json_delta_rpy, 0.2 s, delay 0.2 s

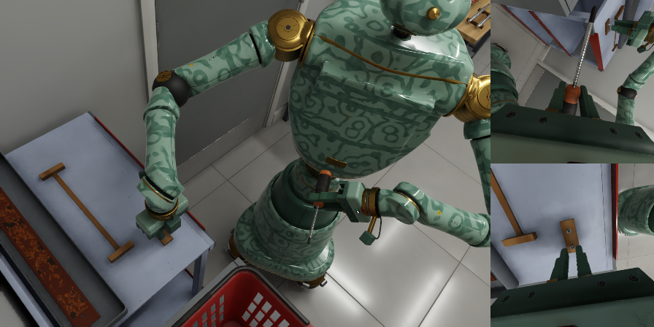R 518 -360 962, 0 0 -100, -90 43 0, 15. L 334 -34 1036, -4 -80 -60, 7 -60 80, 26. Base. Camera 870 -167 1838, -58 -7 -81, -31 94 14

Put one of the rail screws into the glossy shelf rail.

{"right": {"position": {"x": 0.1, "y": 0.3, "z": -5.9}}, "left": {"grip": 0.00}}
